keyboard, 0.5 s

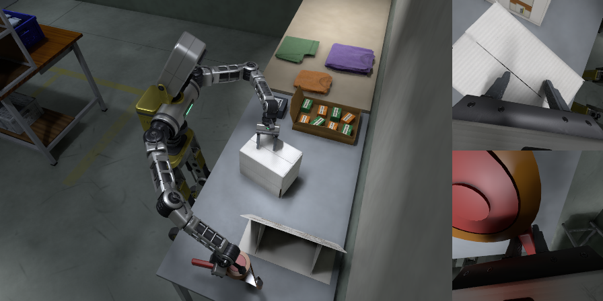R -102 1329 449, -34 94 8, -23 0 -97, 22. L 149 1203 994, -9 88 -47, -98 0 20, 70. Base. Camera 1411, -3 77 63, 100 4 0

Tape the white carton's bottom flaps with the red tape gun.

R> a5 r142 w19 e2 l1 x22
